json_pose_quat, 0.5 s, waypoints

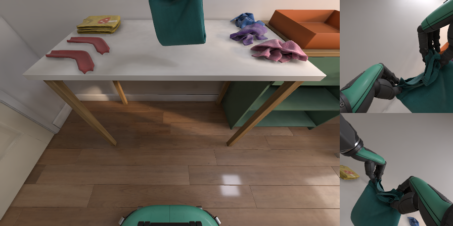R 696 -46 1037, 69 14 -71, 69 15 71, 3, tips 14 34 126, 22 53 126, 1 51 127, -13 47 122, -28 49 110. L 765 51 1031, 61 -35 -71, -62 35 -70, 0, tips 15 -36 126, 22 -53 126, 1 -51 126, -12 -47 122, -28 -49 109. Base. Head 0 32. Camera 246 0 1085, 59 0 -81, 0 -100 0
{"right": {"position": [0.696, -0.046, 1.037], "rotation": [0.244, 0.582, 0.718, 0.295], "gripper": 0.003, "thumb": [0.014, 0.034, 0.126], "index": [0.022, 0.053, 0.126], "middle": [0.001, 0.051, 0.127], "ring": [-0.013, 0.047, 0.122], "little": [-0.028, 0.049, 0.110]}, "left": {"position": [0.765, 0.051, 1.031], "rotation": [0.188, -0.466, 0.799, -0.330], "gripper": 0.000, "thumb": [0.015, -0.036, 0.126], "index": [0.022, -0.053, 0.126], "middle": [0.001, -0.051, 0.126], "ring": [-0.012, -0.047, 0.122], "little": [-0.028, -0.049, 0.109]}, "base": [0.000, 0.000, 0.000], "head": [-0.001, 0.559]}

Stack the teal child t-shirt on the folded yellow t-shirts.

{"right": {"position": [0.691, -0.042, 1.044], "rotation": [0.252, 0.650, 0.669, 0.258], "gripper": 0.000, "thumb": [0.019, 0.074, 0.106], "index": [0.019, 0.032, 0.116], "middle": [0.006, 0.038, 0.120], "ring": [-0.012, 0.047, 0.122], "little": [-0.028, 0.050, 0.110]}, "left": {"position": [0.780, 0.041, 1.039], "rotation": [0.149, -0.399, 0.843, -0.329], "thumb": [0.020, -0.077, 0.105], "index": [0.018, -0.029, 0.115], "middle": [0.005, -0.040, 0.120], "ring": [-0.012, -0.048, 0.122], "little": [-0.028, -0.050, 0.109]}}
